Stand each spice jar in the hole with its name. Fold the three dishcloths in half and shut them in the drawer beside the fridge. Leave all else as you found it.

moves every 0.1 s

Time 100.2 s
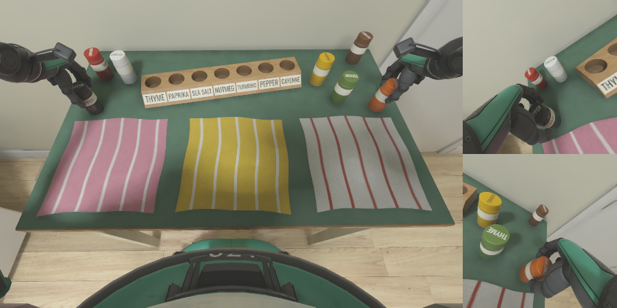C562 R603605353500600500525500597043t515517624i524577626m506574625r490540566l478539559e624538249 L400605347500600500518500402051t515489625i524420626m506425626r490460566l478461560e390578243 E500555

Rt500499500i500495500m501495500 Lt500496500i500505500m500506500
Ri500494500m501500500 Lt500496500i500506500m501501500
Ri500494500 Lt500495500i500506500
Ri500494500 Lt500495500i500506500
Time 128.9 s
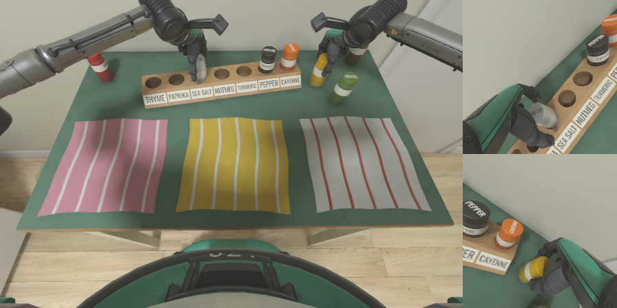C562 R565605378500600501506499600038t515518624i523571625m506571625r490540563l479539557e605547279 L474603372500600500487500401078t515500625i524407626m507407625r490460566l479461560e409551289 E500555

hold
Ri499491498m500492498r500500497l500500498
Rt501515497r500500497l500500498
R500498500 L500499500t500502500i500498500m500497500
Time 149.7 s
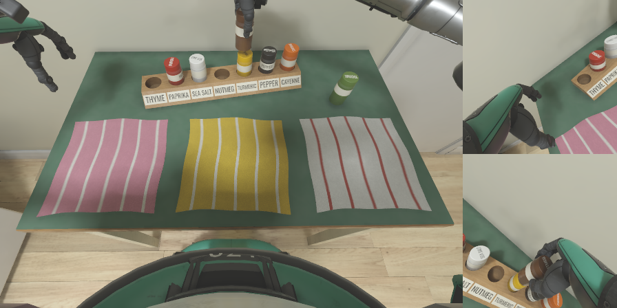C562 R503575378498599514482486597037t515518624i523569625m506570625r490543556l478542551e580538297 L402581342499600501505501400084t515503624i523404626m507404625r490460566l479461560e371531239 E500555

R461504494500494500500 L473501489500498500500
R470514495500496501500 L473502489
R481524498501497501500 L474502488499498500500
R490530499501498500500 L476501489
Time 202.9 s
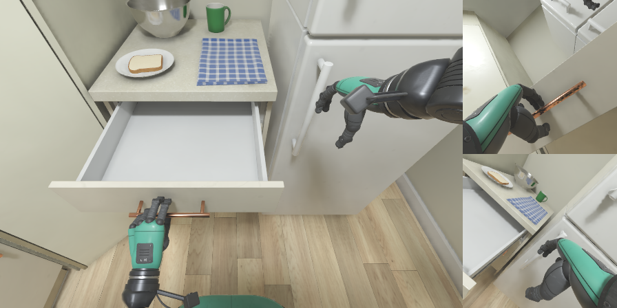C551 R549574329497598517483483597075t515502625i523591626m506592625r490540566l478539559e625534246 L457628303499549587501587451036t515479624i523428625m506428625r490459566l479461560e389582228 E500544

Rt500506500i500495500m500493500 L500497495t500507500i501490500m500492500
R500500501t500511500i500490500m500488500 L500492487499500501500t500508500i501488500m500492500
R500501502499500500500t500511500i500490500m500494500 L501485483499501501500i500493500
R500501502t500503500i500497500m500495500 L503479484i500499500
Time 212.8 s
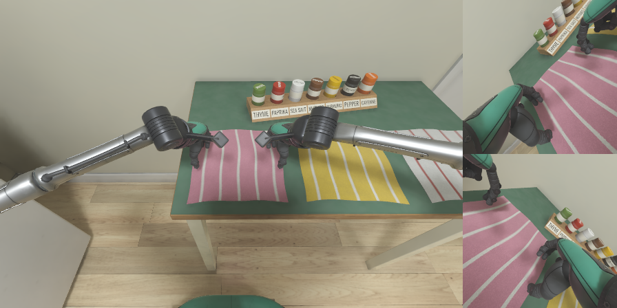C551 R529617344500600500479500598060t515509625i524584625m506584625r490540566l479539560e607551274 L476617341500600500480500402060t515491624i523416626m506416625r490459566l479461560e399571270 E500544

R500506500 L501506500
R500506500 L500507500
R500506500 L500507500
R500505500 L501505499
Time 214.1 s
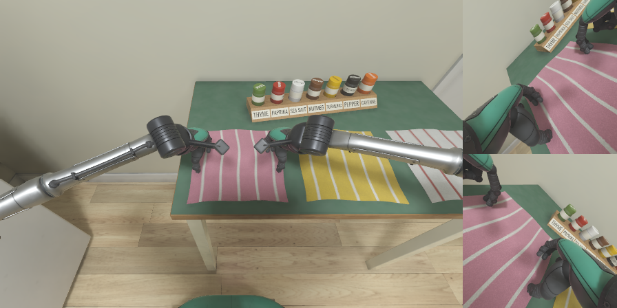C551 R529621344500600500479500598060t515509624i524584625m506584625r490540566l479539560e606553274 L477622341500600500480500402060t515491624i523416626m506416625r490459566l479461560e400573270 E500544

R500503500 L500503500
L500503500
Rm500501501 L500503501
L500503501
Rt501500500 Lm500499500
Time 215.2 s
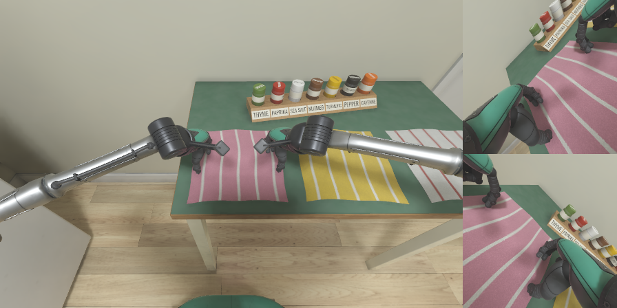C551 R529621344500600501479499598057t515509624i524580625m506583625r490540566l479539560e606553275 L477623341500600500480500402057t514491624i523419625m506418625r490459566l479461560e400573270 E500544

Rt500505500i500495500m500495500 Lt501499500i500505500m500505500
R500504500i500495500 Li500505500
Ri500495500m500495500 L500504500i500505500m500505500
Rt501501500i500495500m501500500 Li500505500m500505500
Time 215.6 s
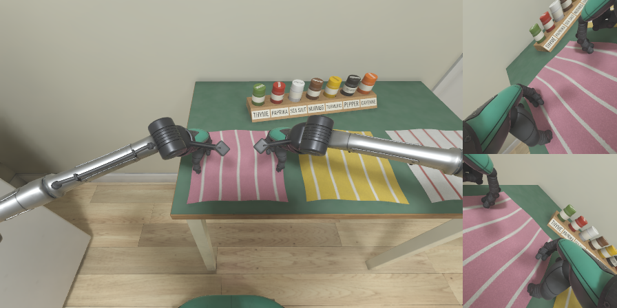C551 R529621344500600501479499598053t514510624i524574625m506582625r490540566l479539560e606554275 L477623341500600500480500402054t514492624i523424625m506421625r490459566l479461560e400573270 E500544

Ri500495500 Li500505500m500505500
Ri500495500 Li500505500m500505500
R500503499i500495500 Li500505500m500501500
Rt500501500i500495500 Lt501498500i500505500
R500504499i500494500 Li500506500
Rt500506500i500497499m499498500l500500499
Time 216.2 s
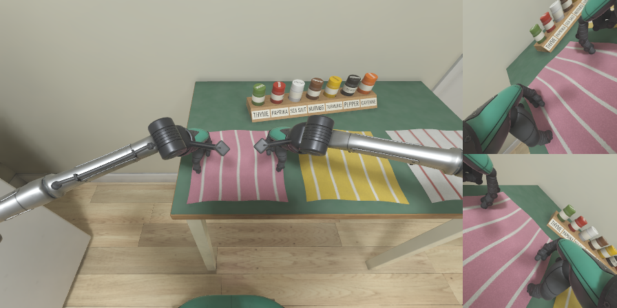C551 R529621344500600501479499598052t515509624i524571626m507582625r490540566l479539560e606554275 L477623341500600501480501402052t515492624i524429626m506422625r490459566l479461560e400573270 E500544

Rt501514499i499493498m499494499r500500497l500500498 Lt501490500i500506499m500505499
R500504498t501522497i499489497m499490498l500500497 Lt502474497i499513496m500512497r500500498l500500498
R501503499499500500500t502523497i499490498m500490498r500500497 Lt503460491i498521493m499519494r500500497
R501503501t502522497i499492499m500491499r500500497l501500497 L499504500t504457488i497520493m499518494l501500497
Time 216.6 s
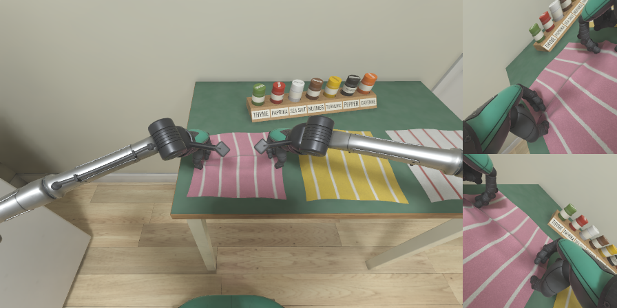C551 R529622344500600500479500598025t515526623i523560623m506572623r490540563l479540557e606554275 L477623341500600500480500402009t516465621i523444621m506437621r490460564l479461558e400573270 E500544

Rt501514497i499493499m500492499r500500497 Lt503469488i498516495m499515495r500500497l501499497
Rt501512497i500493499m500493499r500500497l501501498 Lt502484493i498513497m500510498r500500497
R500503500t501509498i500493499m500493499r500500497l500500498 L499502500t502483492i498514496m500508499l500500498
Rt500506499i500494499m500493499l500500498 Lt502480491i497516495m500508499r500500497l500500498
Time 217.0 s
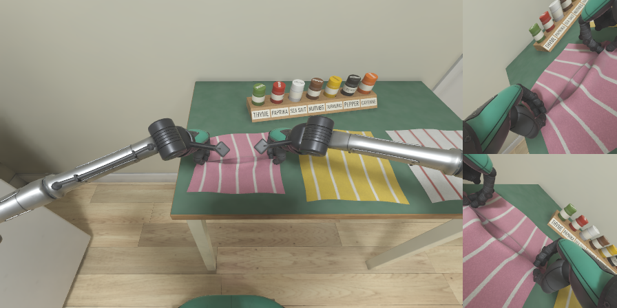C551 R529622344500600501479499598006t517538620i523554623m506564623r490540560l479540554e606554274 L477623341500600500480500402000t516460620i522447623m505447620r490460561l479460555e400573269 E500544

Rt500505499i499495499r500501497l500500498 Lt503477489i497517494m500508498l500500498
R499503499t500506499i499493499m500495500l500501498 L499504499t503476488i497518493m500509497r500499497l500499498
R499504499t500507498i499492498m500496499 Lt504474487i498520492m500510496l500499498
Rt500508498i499492498m500496499r499501499l500501499 Lt503473486i494519492m499510496r500499498
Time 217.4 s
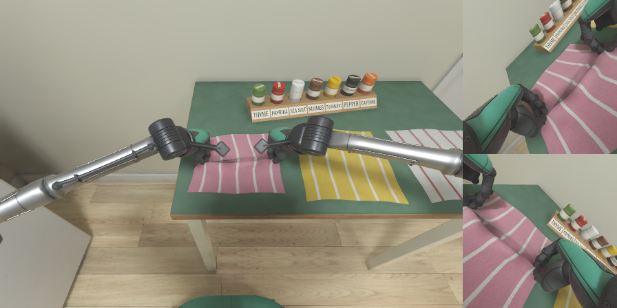C551 R529622344500600501479499598002t516539621i523552624m506559622r490541557l479541552e605554275 L477623341501600501479501402000t516461621i524450624m508450621r490459558l479460552e400573270 E500544

Rt501510497i499491497m500495499r499501499l500501499 Lt503472486i493519492m498510496
Lt504471486i494519492m498510496r499499499l500499499
R499504498t501510497i498490498r500501499 L498504499t504470485i493519491m500510495
Rt501511496i498490497m499496499 Lm502510495
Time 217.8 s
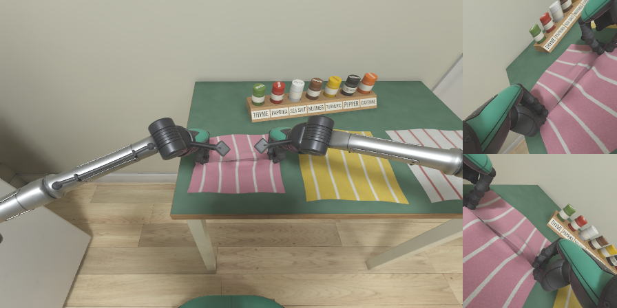C551 R529622344500600501479499598000t516538622i523550625m506556622r490542556l478542551e605554275 L477623341501600500480501402000t515460622i524452625m504452621r490458557l478458551e400573270 E500544

R499504498t501512496i497490497m499496499r500501499 Lt505469484i493519490m502511495r500499499
R499504498t501514495i497490496m500495499
Rm500496499 Lm500512494
Ri497489496m500496499 Lt505468483m500513493
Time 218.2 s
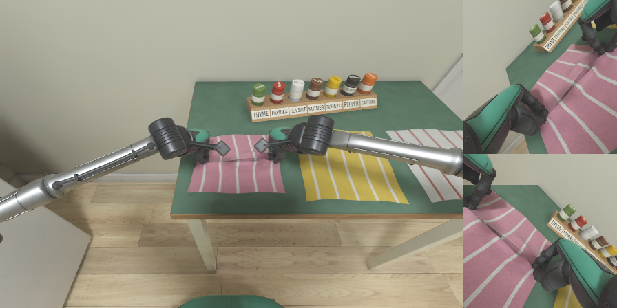C551 R529621344500600501479499598000t515538622i523550625m506555623r490542556l478542551e606554275 L477623341501600500479501402000t515460622i524452625m506452622r490457556l478458551e400573270 E500544

Rr500501500
R500503498t502515495 L498504499m499513493
R500503499i498488495m500495498
hold
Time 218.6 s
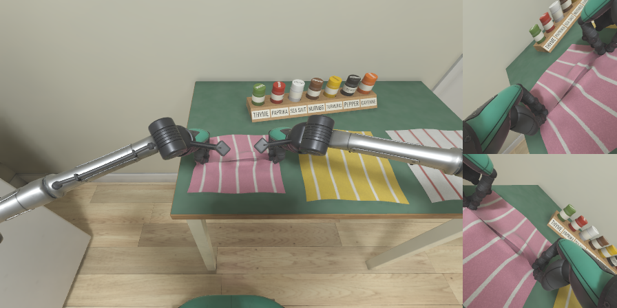C551 R529621344500600501479499598000t515538623i524549625m506554623r490543556l478542551e606553275 L477623341500600500479500402000t515459622i524452625m505452622r490457556l478458551e400573270 E500544

R500504499
hold
Rt501516494
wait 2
R501501500 L498502499
R501498500 L498499499
R500494500 L498495500
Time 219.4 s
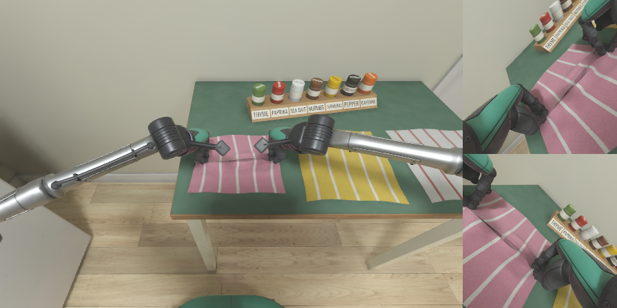C551 R529621344500600500479500598000t515539622i525549625m506554623r490543556l478542551e606553274 L477622341500600500480500402000t515459622i524452625m506452622r490457556l478458551e400573270 E500544

R500490500m500495498 L499491500
R500487499 L500487499
R500486499 L500486499
R500486500 L500486500
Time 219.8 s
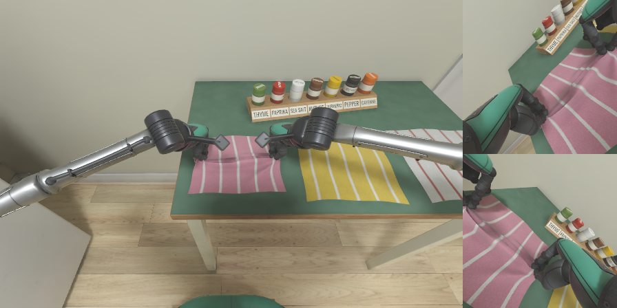C551 R529616343500600500479500598000t514540622i525549625m507554623r490543556l478542551e607551274 L477617341500600500480500402000t515459622i524452625m506452623r490457556l478458551e400572270 E500544

R500486501 L500486500
R500486500 L500486500
R500486500 L500486500
R500486500 L500486499
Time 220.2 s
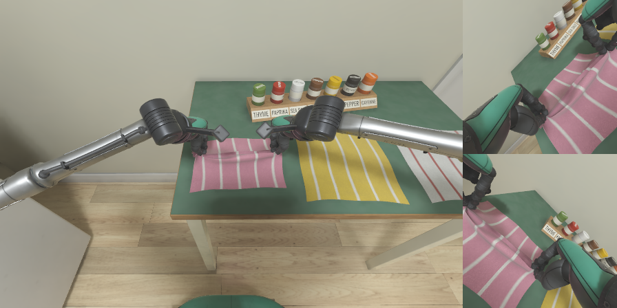C551 R529610344500600500479500598000t514540622i525549625m507554623r490543556l478542551e607549274 L477611341500600500480500402000t515459622i524452625m506452623r490457556l478458551e399570271 E500544

R500487500 L500486499
R500488500 L500487500
R500489500 L500489500
R500491500 L500491500
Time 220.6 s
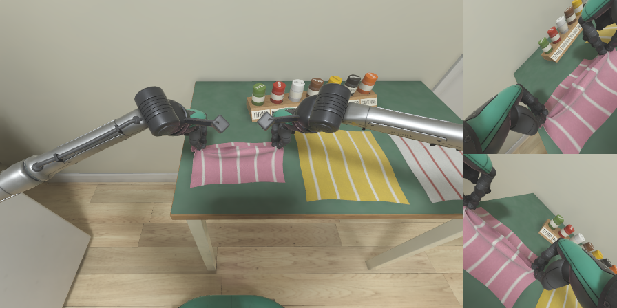C551 R529605344500600500479500598000t514540622i525549625m507554623r490543556l478542551e608547274 L477606341500600500480500402000t515459622i524452625m506452623r490457556l478458551e399568272 E500544

R500494500 L500494500
R500496500 L500497500
hold
hold
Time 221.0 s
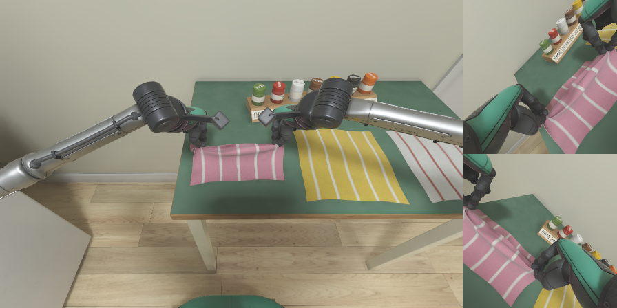C551 R529603344500600500479500598000t514540622i525549625m507554623r490543556l478542551e608547274 L477604341500600500480500402000t515459622i524452625m506452623r490457556l478458551e399568273 E500544

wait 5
R500496500 L500496500
R500491500 L500491500
R500485500 L500486499
R500482499 L500482499e499491505
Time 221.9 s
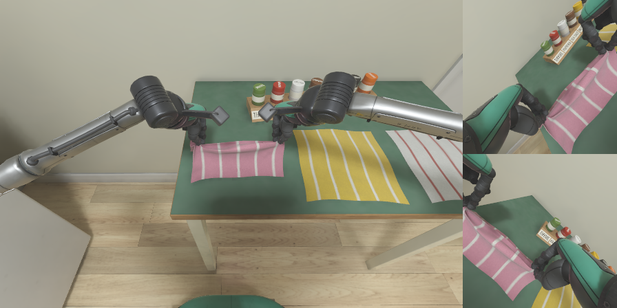C551 R529599344500600500479500598000t514540622i525549625m507554623r490543556l478542551e608545274 L477601341500600500480500402000t515459622i524452625m506452623r490457556l478458551e399567273 E500544

R500480499 L500479499
R500478500 L500477500
R500476500 L500477500
R500477500 L500476500
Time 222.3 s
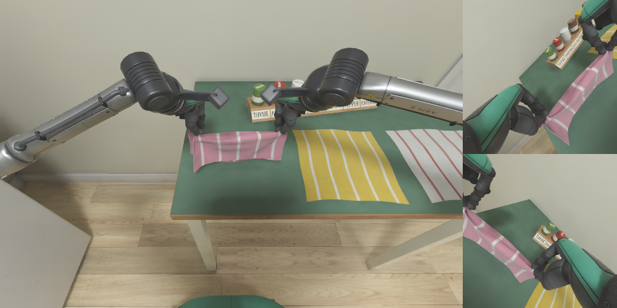C551 R529590344500600500479500598000t514540622i525549625m507554623r490543556l478542551e609542275 L477591341500600500480500402000t515459622i524452625m506452623r490457556l478458551e399563276 E500544

R500477500 L501476499
R500477500 L501476499
R500478500 L500478499
R500481500 L500481500
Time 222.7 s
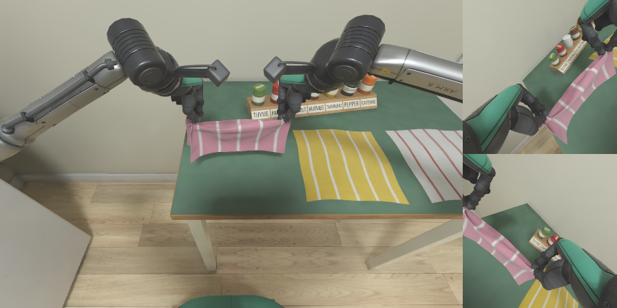C551 R529580344500600500479500598000t514540622i525549625m507554623r490543556l478542551e608539275 L477581341500600500480500402000t515459622i524452625m506452623r490457556l478458551e400560279 E500544

R500485500 L499486500
R500489500 L499489500
hold
L501498500
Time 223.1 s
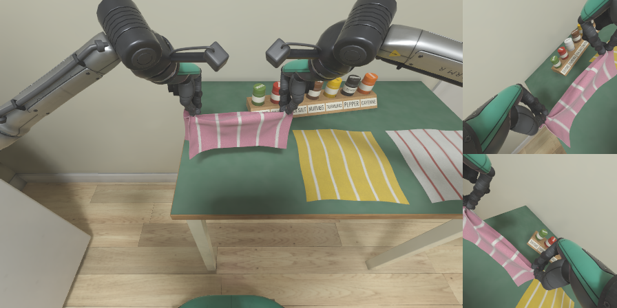C551 R529575344500600500479500598000t514540622i525549625m507554623r490543556l478542551e608537275 L477577341500600500480500402000t515459622i524452625m506452623r490457556l478458551e401558280 E500544

R500500500
hold
hold
hold
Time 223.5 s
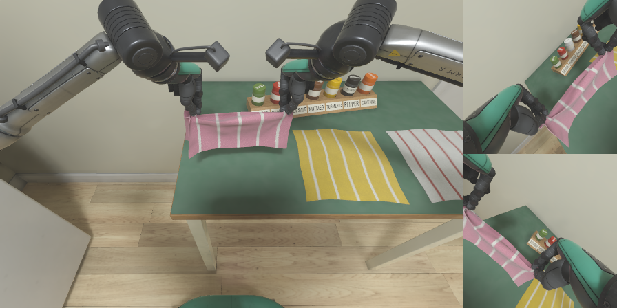C551 R529575344500600500479500598000t514540622i525549625m507554623r490543556l478542551e608537275 L477577341500600500480500402000t515459622i524452625m506452623r490457556l478458551e401558280 E500544

hold
hold
hold
hold
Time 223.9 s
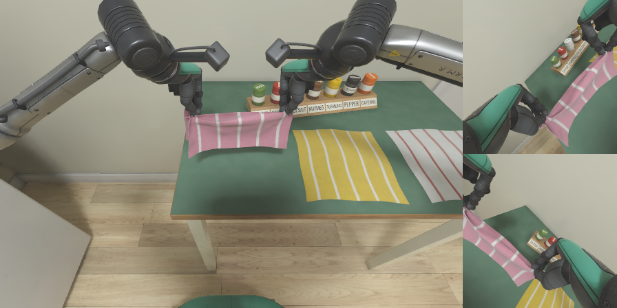C551 R529575344500600500479500598000t514540622i525549625m507554623r490543556l478542551e608537276 L477577341500600500480500402000t515459622i524452625m506452623r490457556l478458551e401558280 E500544

B500501502
B498504507
B497507514
B496511521
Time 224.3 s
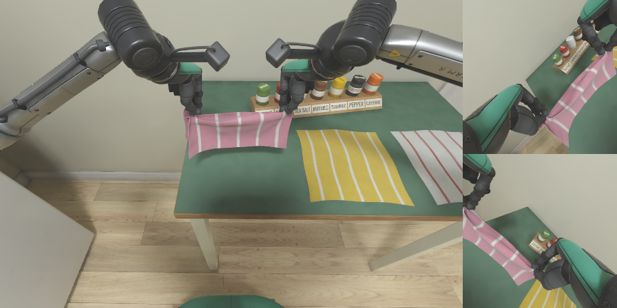C551 R529576344499600500479500598000t514540622i525549625m507554623r490543556l478542551e608537275 L477577341500600500480500402000t515459622i524452625m506452623r490457556l478458551e401558280 E500544

B494515528
B492518535
B491521542
B490524548
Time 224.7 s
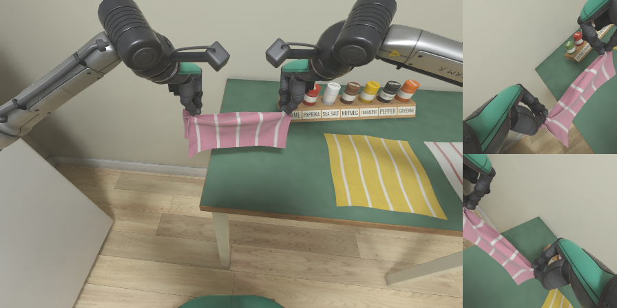C551 R529576344499600500479500598000t514540622i525549625m507554623r490543556l478542551e608537275 L477577341500600500480500402000t515459622i524452625m506452623r490457556l478458551e401558280 E500544

B488527553
B486529558
Rt503515495 B485532563
L499499498 B485534568
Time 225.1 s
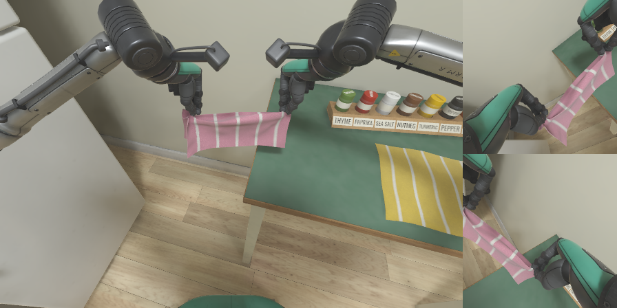C551 R529576344500600500479500598000t514540622i525549625m507554623r490543556l478542551e608537275 L477577341500600500480500402000t515459622i524452625m506452623r490457556l478458551e401558280 E500544

B484536572
Rm499494498 B482538575
Rt503515494 B481539578
B481540580
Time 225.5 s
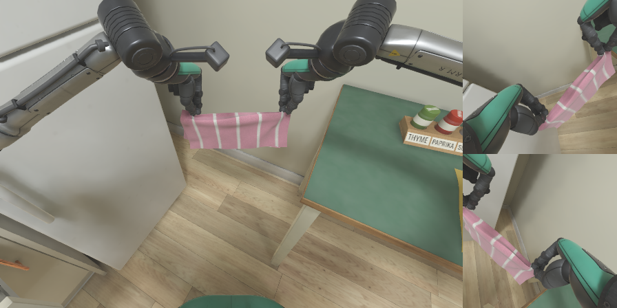C551 R529576344500600500479500598000t514541623i525549625m506554624r490543556l478542551e608537275 L477577340500600500480500402000t515458622i524452625m506452623r490457556l478458551e401558279 E500544

Rm499493497 Lm499513492 B481541582
Rt503515494 B480542583
B480542584
B480542584
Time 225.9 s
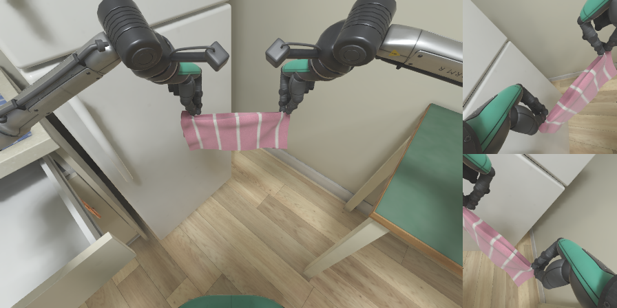C551 R529576344500600500479500598000t514541623i525549625m505553624r490543556l478542551e608537275 L477577340500600500480500402000t515458622i524451625m506452623r490457556l478458551e401558279 E500544

B480542583
B480541582
B481540580
B482539578
